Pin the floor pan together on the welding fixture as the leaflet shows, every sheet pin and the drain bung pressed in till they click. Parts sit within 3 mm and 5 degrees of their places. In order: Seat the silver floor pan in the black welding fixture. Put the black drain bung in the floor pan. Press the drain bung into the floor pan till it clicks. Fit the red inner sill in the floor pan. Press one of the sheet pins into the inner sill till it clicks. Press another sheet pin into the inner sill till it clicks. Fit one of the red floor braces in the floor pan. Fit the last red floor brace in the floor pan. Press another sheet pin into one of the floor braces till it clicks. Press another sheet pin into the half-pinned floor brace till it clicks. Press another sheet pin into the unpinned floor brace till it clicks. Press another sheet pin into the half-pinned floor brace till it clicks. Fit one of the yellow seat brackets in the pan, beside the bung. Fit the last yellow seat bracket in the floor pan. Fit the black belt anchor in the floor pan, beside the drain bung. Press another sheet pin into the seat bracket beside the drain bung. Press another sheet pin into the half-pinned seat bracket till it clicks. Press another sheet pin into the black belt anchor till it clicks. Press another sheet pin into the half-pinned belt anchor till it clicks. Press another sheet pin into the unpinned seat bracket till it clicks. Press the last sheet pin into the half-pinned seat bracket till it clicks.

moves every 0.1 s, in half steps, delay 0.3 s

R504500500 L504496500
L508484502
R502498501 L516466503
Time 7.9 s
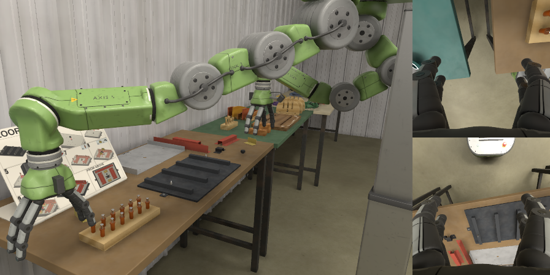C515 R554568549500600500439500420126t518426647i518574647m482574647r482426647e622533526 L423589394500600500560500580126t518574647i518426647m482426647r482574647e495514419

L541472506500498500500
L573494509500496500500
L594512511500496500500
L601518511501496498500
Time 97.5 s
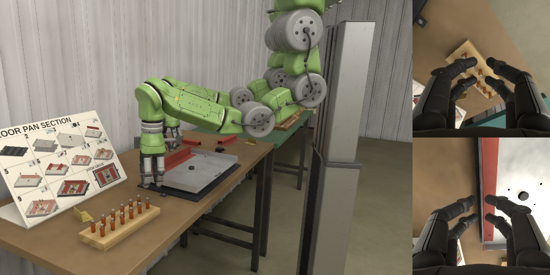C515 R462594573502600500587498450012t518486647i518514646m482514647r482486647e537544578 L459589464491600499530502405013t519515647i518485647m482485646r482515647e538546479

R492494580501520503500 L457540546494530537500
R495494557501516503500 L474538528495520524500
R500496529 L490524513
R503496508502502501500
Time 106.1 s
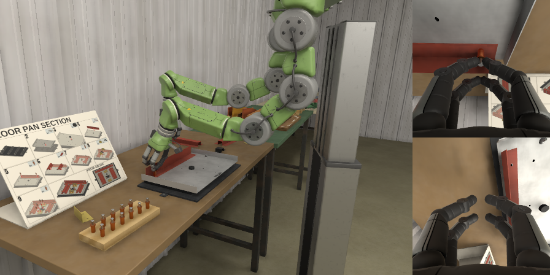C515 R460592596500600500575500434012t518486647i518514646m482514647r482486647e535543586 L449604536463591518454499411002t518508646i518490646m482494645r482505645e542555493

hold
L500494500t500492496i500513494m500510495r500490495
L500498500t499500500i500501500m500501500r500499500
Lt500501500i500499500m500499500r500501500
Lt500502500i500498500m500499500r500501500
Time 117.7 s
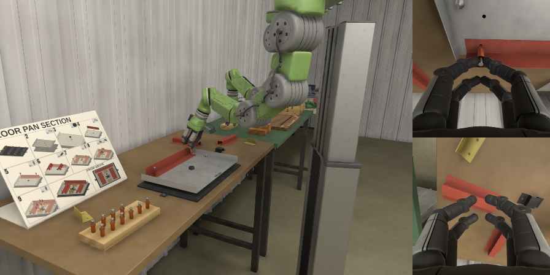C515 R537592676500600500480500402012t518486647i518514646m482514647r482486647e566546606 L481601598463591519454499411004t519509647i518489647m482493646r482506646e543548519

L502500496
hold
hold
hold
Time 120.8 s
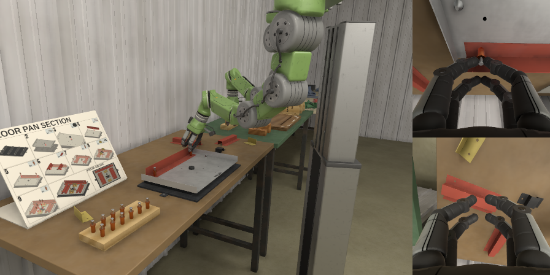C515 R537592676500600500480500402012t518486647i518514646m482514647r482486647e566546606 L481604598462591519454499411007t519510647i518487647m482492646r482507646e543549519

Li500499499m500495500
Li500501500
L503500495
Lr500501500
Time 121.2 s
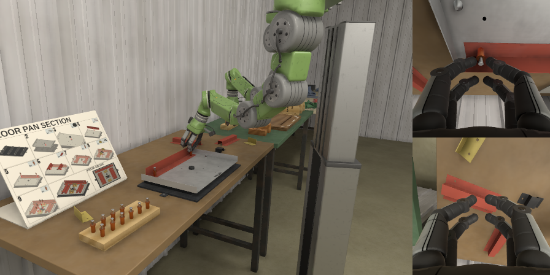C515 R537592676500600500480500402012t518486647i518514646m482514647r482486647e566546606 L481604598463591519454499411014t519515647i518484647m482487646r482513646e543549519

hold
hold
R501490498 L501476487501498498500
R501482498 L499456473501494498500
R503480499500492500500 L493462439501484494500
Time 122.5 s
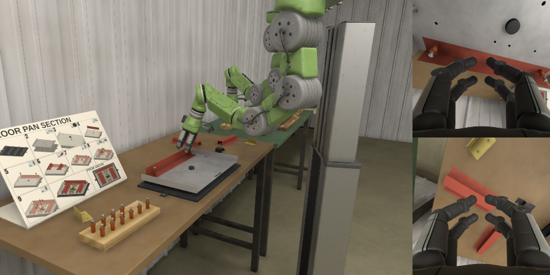C515 R536589677500600499502499400012t518486647i518514646m482514647r482486647e565543608 L477597568468594512478505403013t519515646i518485647m482486646r482514646e547552503

R498512504500470500500i500508500 L485494389501472489500
R498512504500470500500 L485496389501472489500
R498512504502472501500 L486496392500472491500
R497512505502472501500 L486494392498470490500
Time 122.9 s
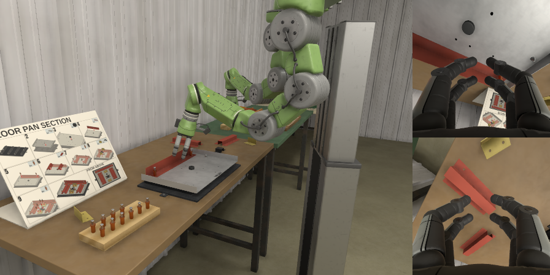C515 R536592679500600500525500403035t518474647i518525646m482525647r482475647e565542608 L474596545473596507500507400013t519515646i518485647m482486646r482514646e550553494

R497512505500470500500 L486494392499470488500
R500512504500470500500 L485494389501472489500
R500512504502470501500 L485496389501472489500
R498512504502470501500 L487496390500472491500
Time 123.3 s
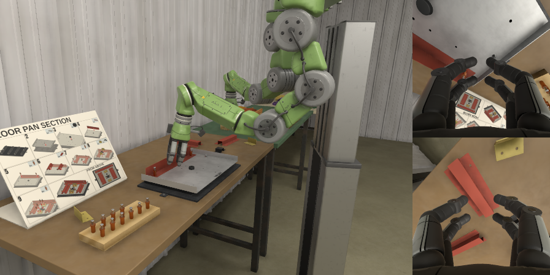C515 R535595680500600500545500411041t518471647i518528647m482528647r482472647e564543609 L471595522480598503522507403013t519515646i518485647m482486646r482514646e552552488

R498512504500470500500 L484492391500470491500
R498514504500472500500 L486494392501470489500
R498514504502472501500 L486494392501472489500e466492484
R497514505502474501500 L486494392500472491500e463492481
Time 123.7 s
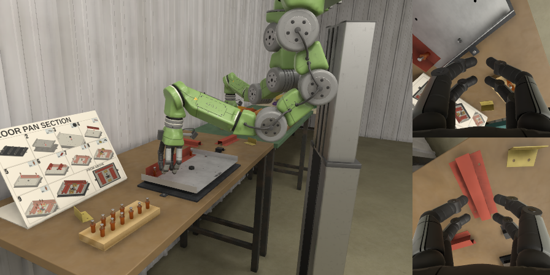C515 R534599681500600500565500424041t518471647i518528647m482528647r482472647e564543611 L468594498487599501542506409013t519515646i518485647m482486646r482514646e550550486

R498516504500480500500 L485494394500474491500e460488477
R500518500500486500500 L487494408500478491500e463486476
R503518499502492501500 L491496430499482493500e470488479
L495498463497490497500e485494491
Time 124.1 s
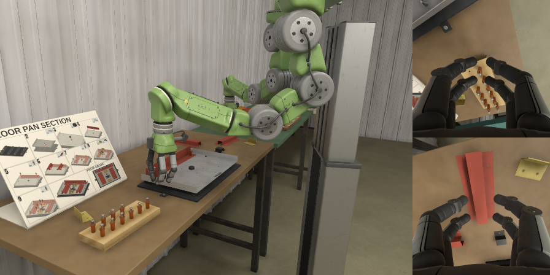C515 R533602683500600500580500440041t518471647i518528647m482528647r482472647e563543612 L465593472496600501563503422013t519515646i518485647m482486646r482514646e541547480

L501498487498496499500e496500498
hold
R503500499
hold
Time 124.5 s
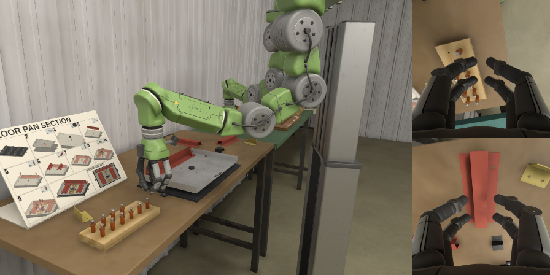C515 R533605683500600500583500445041t518471647i518528647m482528647r482472647e563544612 L463592460500600501571500429013t519515646i518485647m482486646r482514646e537545477

hold
L498500499
R501498498
L500500500
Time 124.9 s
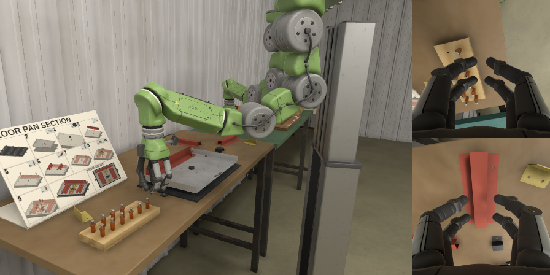C515 R533606683500600500583500445041t518471647i518528647m482528647r482472647e563544612 L464592460500600500571500430013t519515646i518485647m482486646r482514646e537545477

hold
hold
hold
R502522501
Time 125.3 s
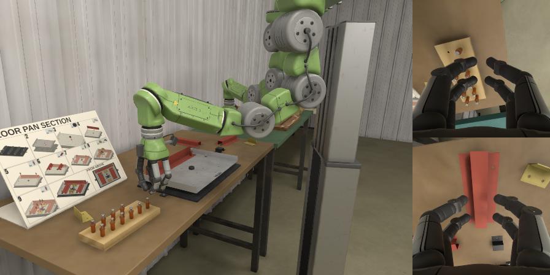C515 R533606683500600500583500445041t518471647i518528647m482528647r482472647e563544612 L463592460500600500571500430013t519515646i518485647m482486646r482514646e537545477

R501544503
R501544503
R502532501
R502522501
R503516499
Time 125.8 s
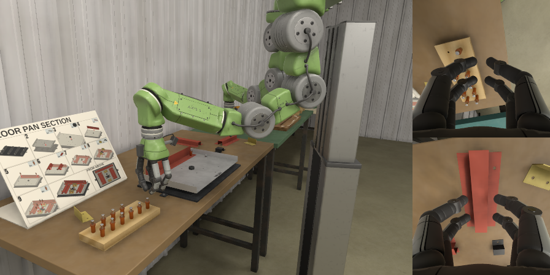C515 R533610684500600500583500445041t518471647i518528647m482528647r482472647e563545613 L463592460500600500571500430013t519515646i518485647m482486646r482514646e537545477

hold
R501500498
hold
Rt500503500i500497500m500497500r500503500
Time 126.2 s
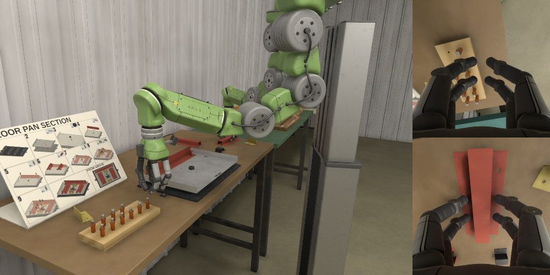C515 R533616684500600500583500445041t518471647i518528647m482528647r482472647e563547613 L463592460500600500571500430013t519515646i518485647m482486646r482514646e537545477

Rt500505500i500495500m500494500r500505500
Rt500505500r500505500
Rt500505500i500495500m500494500r500505500
Rt500505500i500495500m500494500r500506500
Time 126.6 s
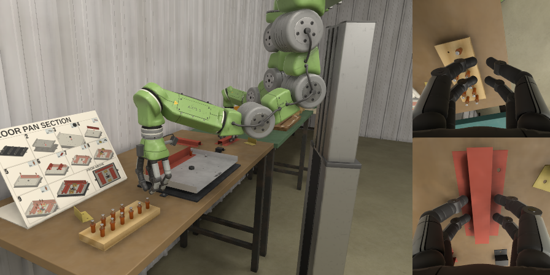C515 R533617684500600500583500445040t518472647i518528647m482528647r482472647e563547613 L463592460500600500571500430013t519515646i518485647m482486646r482514646e537545477

Rt500505500i500495500m500494500r500505500
Rt500501500i500499500m500498500r500501500
Rt500512495i500483494m500482493r500518493
Rt500523489i500468484m500466482r500533483
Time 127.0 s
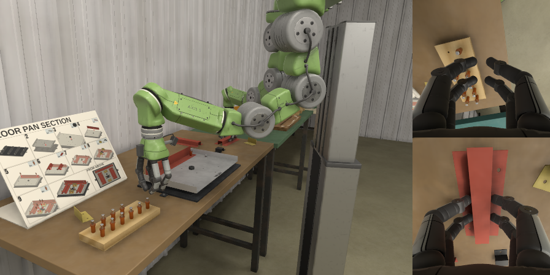C515 R533617684500600500583500445028t518478647i518522647m482522647r482478647e563547613 L463592460500600500571500430013t519515646i518485647m482486646r482514646e537545477

Rt500531484i500458475m500456473r500543474
hold
hold
hold
hold
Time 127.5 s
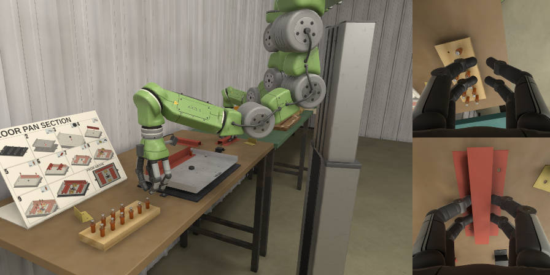C515 R533617684500600500583500445023t518481646i518520646m482520646r482481646e563547613 L463592461500600500571500430013t519515646i518485647m482486646r482514646e537545477

R503494499
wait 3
R501478498
R501458498
R502450496
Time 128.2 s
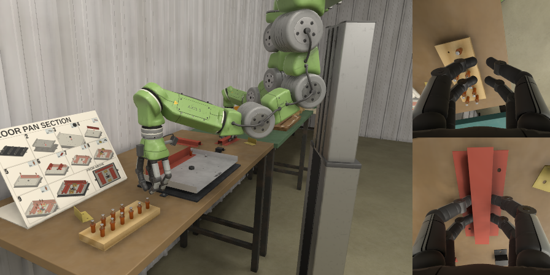C515 R533617684500600500583500445023t518481646i518520646m482520646r482481646e563547613 L463592460500600500571500430013t519515646i518485647m482486646r482514646e537545477

R502452496
R503468499
hold
hold
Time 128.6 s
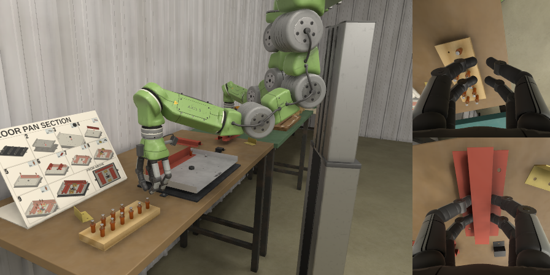C515 R533608684499600500583501445023t518481646i518520646m482520646r482481646e563545612 L463592460500600500571500430013t519515646i518485647m482486646r482514646e537545477

hold
hold
hold
hold
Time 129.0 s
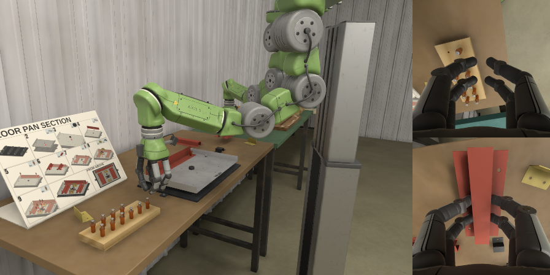C515 R533607684500600500583500445023t518481646i518520646m482520646r482481646e563544613 L463592461500600500571500430013t519515646i518485647m482486646r482514646e537545477

R502498496
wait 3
R499470497
R494444489500502500500
R475440464500510500500
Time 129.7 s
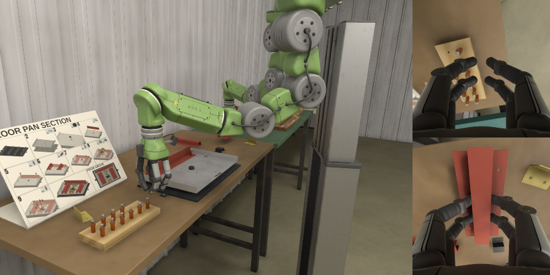C515 R533607684500600500583500445023t518481646i518520646m482520646r482481646e563545612 L463592460500600500571500430013t519515646i518485647m482486646r482514646e537545477

R454454437498520499500
R440472421500524500500
R433488412500526500500
R435496408498528499500
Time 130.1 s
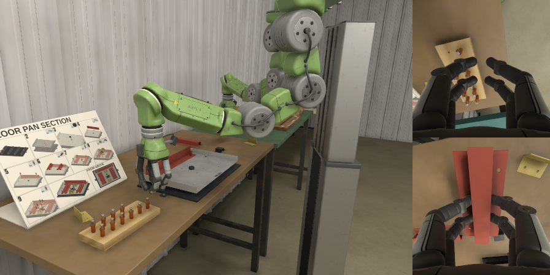C515 R530597679500600500580500440023t518481646i518520646m482520646r482481646e563542610 L463592461500600500571500430013t519515646i518485647m482486646r482514646e537545477

R438496410498528499500
R441498409497526501500
R442498407499526502500
R445498404499528502500 L503498499
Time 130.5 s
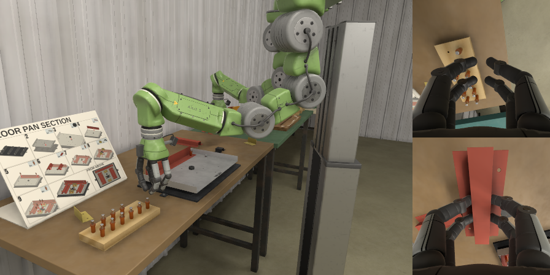C515 R514595658501600501565500424023t518481646i518520646m482520646r482481646e562545599 L463592460500600500571500430013t519515646i518485647m482486646r482514646e537545477

R449498401497528501500
R452498403497528501500
R455498402499528502500
R457498398499528502500
